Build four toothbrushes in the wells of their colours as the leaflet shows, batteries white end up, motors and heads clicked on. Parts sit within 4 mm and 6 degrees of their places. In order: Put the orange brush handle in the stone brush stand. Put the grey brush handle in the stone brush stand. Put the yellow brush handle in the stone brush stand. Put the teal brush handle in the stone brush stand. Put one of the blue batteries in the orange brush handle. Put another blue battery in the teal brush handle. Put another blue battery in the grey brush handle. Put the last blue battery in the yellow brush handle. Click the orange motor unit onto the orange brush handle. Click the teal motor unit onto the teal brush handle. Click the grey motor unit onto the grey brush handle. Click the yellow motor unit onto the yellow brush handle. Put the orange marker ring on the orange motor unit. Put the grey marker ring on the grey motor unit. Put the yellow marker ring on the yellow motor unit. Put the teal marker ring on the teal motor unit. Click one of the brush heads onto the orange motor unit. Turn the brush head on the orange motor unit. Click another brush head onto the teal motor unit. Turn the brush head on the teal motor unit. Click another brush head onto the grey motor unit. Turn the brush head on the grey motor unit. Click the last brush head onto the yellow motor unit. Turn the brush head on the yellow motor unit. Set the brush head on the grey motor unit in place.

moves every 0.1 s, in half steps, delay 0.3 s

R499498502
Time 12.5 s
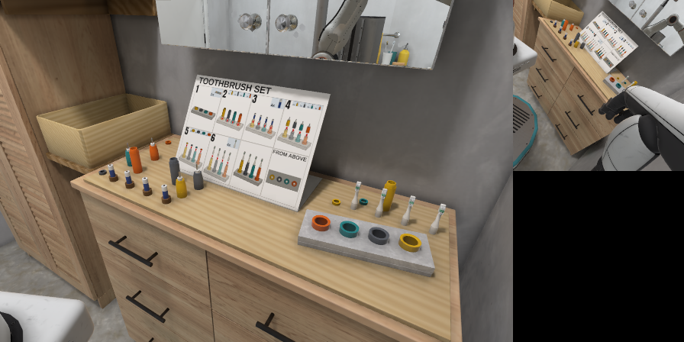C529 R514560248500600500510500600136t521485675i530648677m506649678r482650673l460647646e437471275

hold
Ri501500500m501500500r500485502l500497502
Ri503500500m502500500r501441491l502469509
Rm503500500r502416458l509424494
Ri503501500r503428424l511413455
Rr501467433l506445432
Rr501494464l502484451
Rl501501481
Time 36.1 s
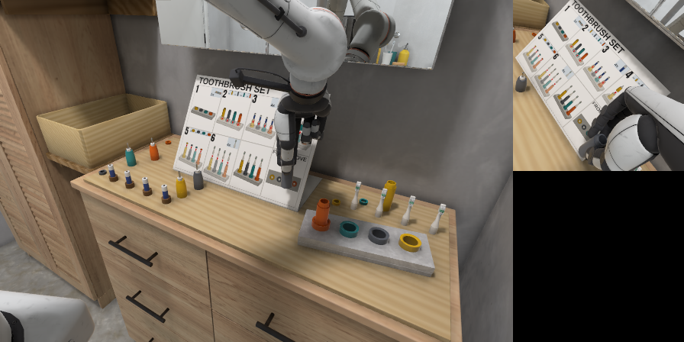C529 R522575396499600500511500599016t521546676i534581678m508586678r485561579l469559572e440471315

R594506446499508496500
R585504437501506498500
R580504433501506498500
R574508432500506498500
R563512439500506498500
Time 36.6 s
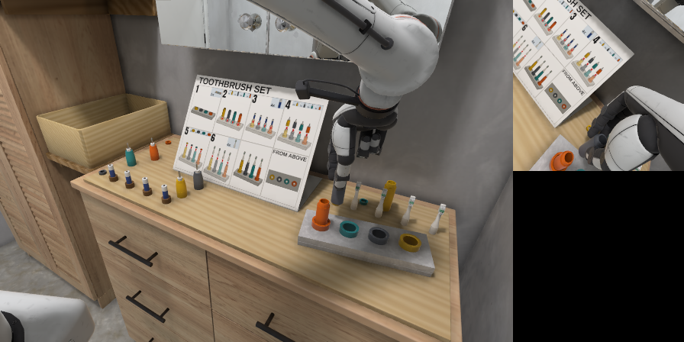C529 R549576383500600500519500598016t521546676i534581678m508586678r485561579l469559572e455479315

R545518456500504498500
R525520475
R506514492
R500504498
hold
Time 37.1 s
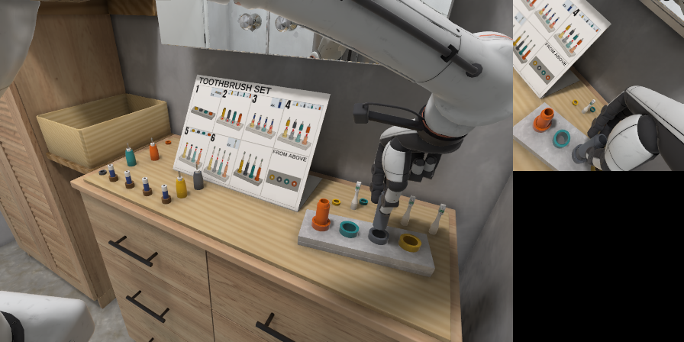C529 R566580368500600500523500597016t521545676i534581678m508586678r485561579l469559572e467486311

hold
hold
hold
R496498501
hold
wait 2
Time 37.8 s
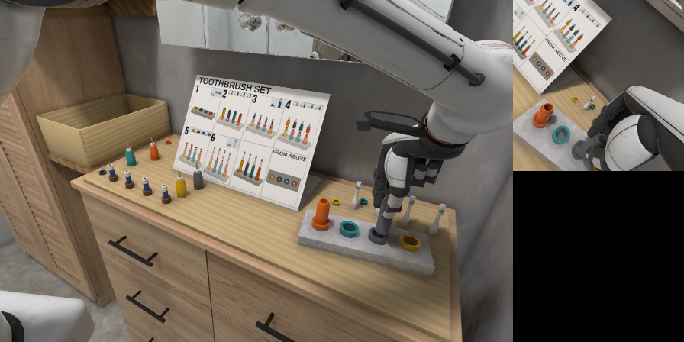C529 R567582367501600500523500597016t521546676i534581678m508586678r485561579l469559572e468487311

R496498501
R497498503503502503500
R499500504505502505500
R500506502503500503500
R498508500
R498508500
R498508499
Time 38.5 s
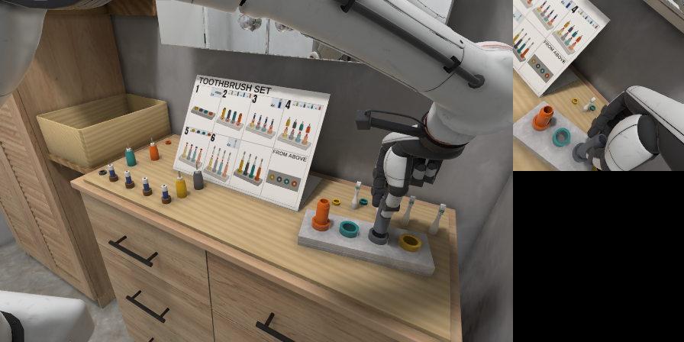C529 R566582368499600502524499597016t521546676i534581678m508586678r485561579l469559572e468488311

R498510499
R498510499
R498510500
R498510499
R498510499
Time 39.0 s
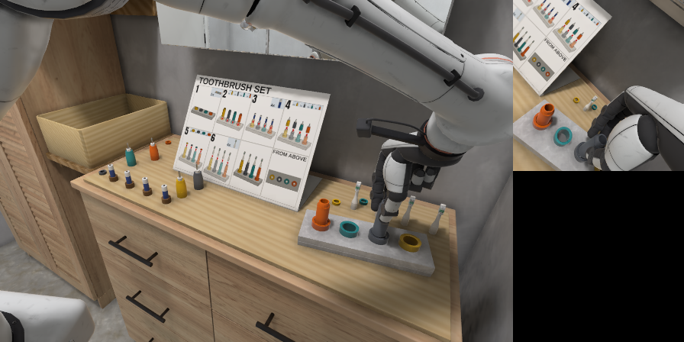C529 R566585368498600502523498597016t521546676i534581678m508586678r485561579l469559572e469489311

R498508499
R498508500
R498510500
R498510499
R498508499
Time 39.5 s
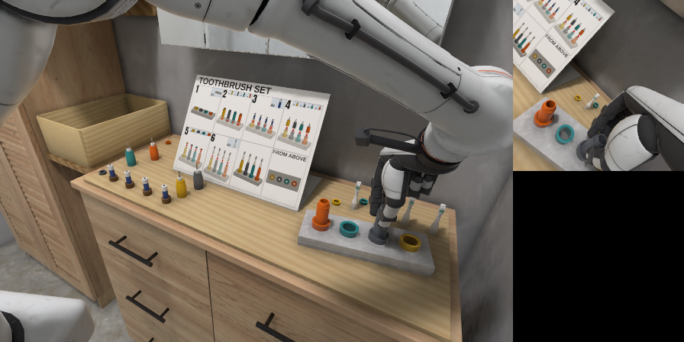C529 R566588368498600502523498597016t521546676i534581678m508586678r485561579l469559572e470490311

R498508499
R498508500
hold
hold
Rt501510498i499494498m500495498
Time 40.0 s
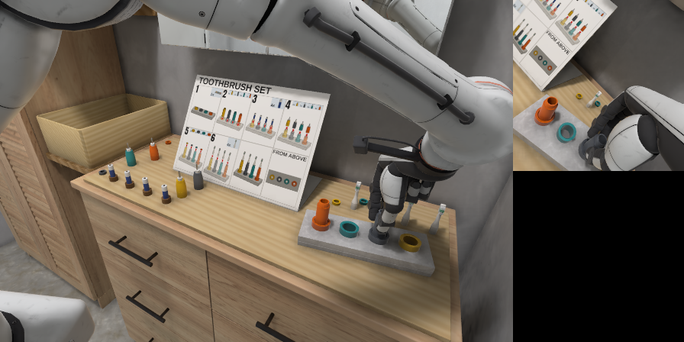C529 R566591368498600502524498597016t521546676i534581678m508586678r485561579l469559572e471491312

Rt500504499i500498499m500498499
Rt500499500i500501500m500501500
Rt500499500i500502500
Rt500499500i500502500m500502500
Rt500498500i500503500m500503500
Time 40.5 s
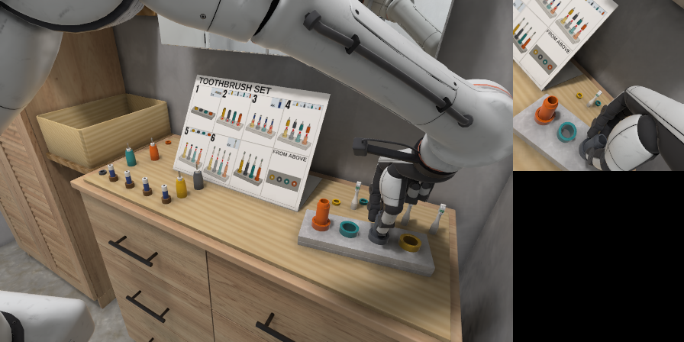C529 R566591368498600502524498597019t521544677i534582678m508587678r485561579l469559572e471491312

R498498499t500495500i499506500m500505500r500499501l500499501
Rt500490500i499515500m500511500r500498506l501498505
Rt500488500i500516500m500512500r500498505l500498504
Rt500493500r500498509l501498508
Rr500500506l500499505
Rr500500505l501500504
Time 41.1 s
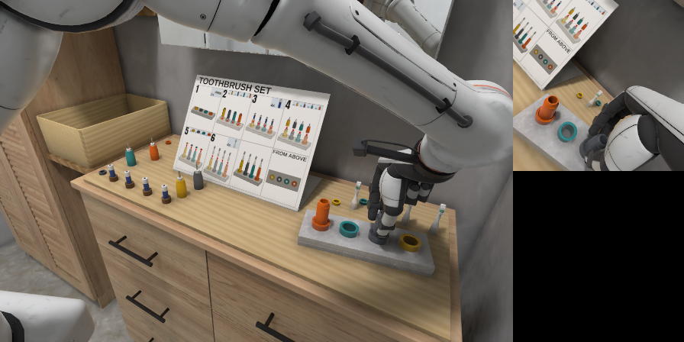C529 R566591368498600502523498597031t521539677i533589678m508593678r486560581l469558574e471491312

Rr500500503l501500502
R498486500r500499504l501500502
R498472500r500500502l501500502
R498452499r500499502l501500502
R498436500
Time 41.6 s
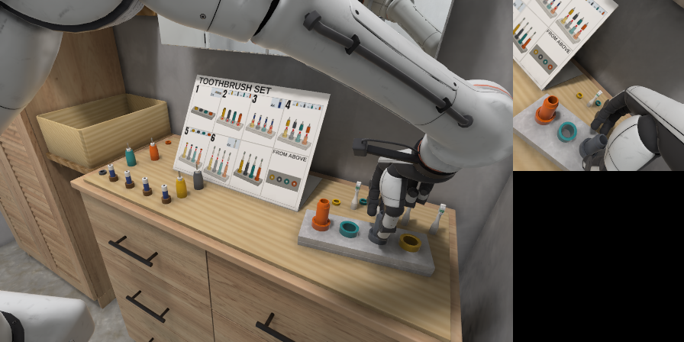C529 R566591368498600502524498597048t521531677i534601678m508602678r486558591l469556581e471491312

R506428515501496498500l500499501
R516432537504490493500
R530462563506486490500
R540494585507484488500
R547514596509482487500
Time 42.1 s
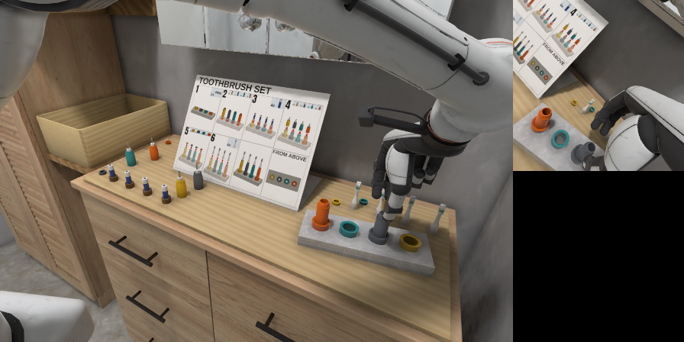C529 R567578370499600503523498597049t521531677i534601678m508602678r486557594l470556584e468488311

R545514596509482485500
R540520587509484485500
R532528572510486489500
R522534546508490492500
R509532518
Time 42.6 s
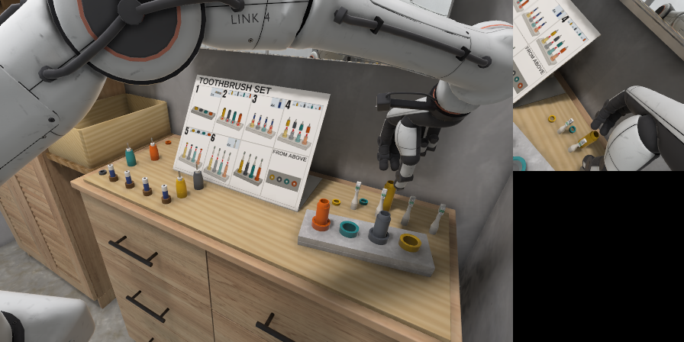C529 R579575391509599509507491599049t521531677i534601678m508602678r486557594l469555584e479503320

R501518504503498495500
R500506498
hold
hold
hold
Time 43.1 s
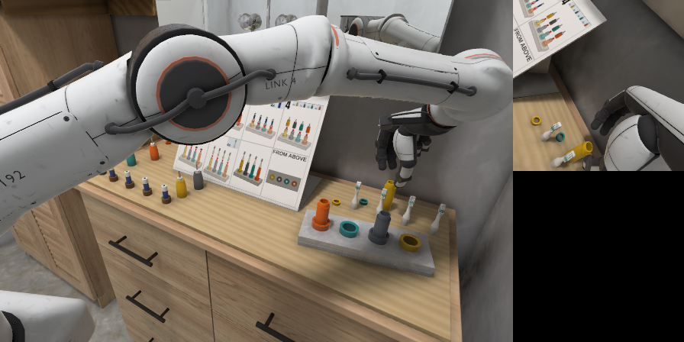C529 R584582402514598513498487599049t521531677i534601678m508602678r486557594l469555584e485516325

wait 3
R500506498t500505500i500494500m501495500
R500518498502500500500
R500530498t500505500i500493500m500495500
R498536499t500504500i500493500m500495500
R498540499t500504500i500494500m500495500
